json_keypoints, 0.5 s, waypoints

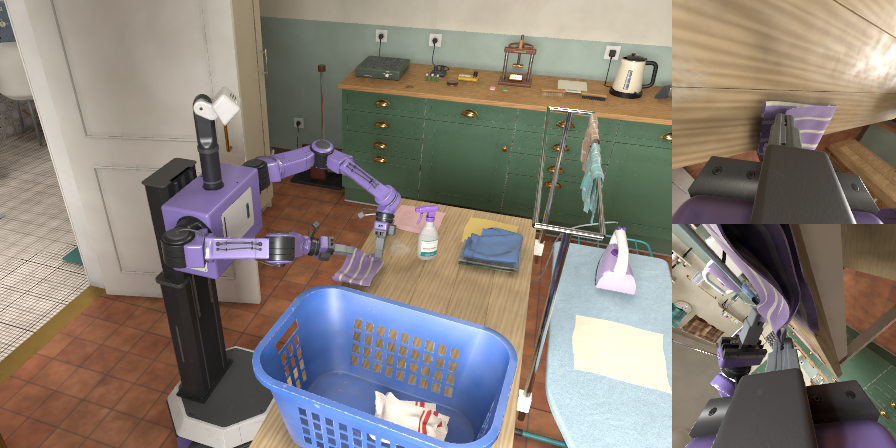R 429 255 849, 85 47 -25, -43 32 -85, 3. L 539 264 854, 0 -46 -89, 0 -89 46, 2. Base. Camera 962 -1373 2032, -29 80 -53, 94 33 -1
{"right": {"points": [327.3, 198.3, 879.1, 433.7, 251.1, 858.6, 424.0, 258.3, 839.5]}, "left": {"points": [539.4, 318.5, 960.4, 539.2, 253.8, 858.7, 539.3, 273.2, 848.7]}, "base": [0.0, 0.0, 0.000]}

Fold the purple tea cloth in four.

{"right": {"points": [324.6, 193.6, 852.7, 428.9, 250.3, 831.9, 421.9, 252.4, 812.8]}, "left": {"points": [540.0, 332.8, 929.1, 540.7, 259.5, 833.5, 540.7, 276.3, 822.7]}}
